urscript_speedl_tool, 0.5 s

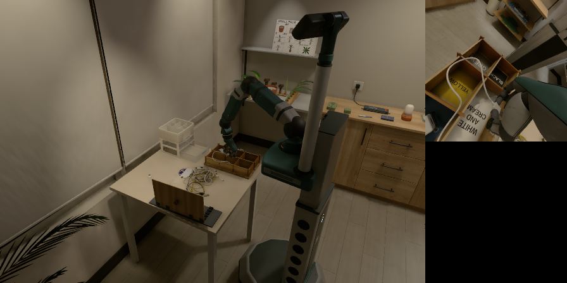R 99 1055 1615, -34 92 18, 73 38 -57, 3, tips 17 34 106, 18 59 107, 6 45 63. Base. Camera 1151, 0 51 86, 100 0 0

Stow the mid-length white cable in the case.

speedl(in_tool([-0.002, 0.040, 0.126, -0.34, -0.01, 0.10]), a=5)
rq_move(255)
set_thumb([0.003, -0.001, 0.002])
set_index([0.000, 0.000, 0.000])
set_middle([0.000, 0.000, 0.000])
set_base([0.000, 0.000, 0.000])
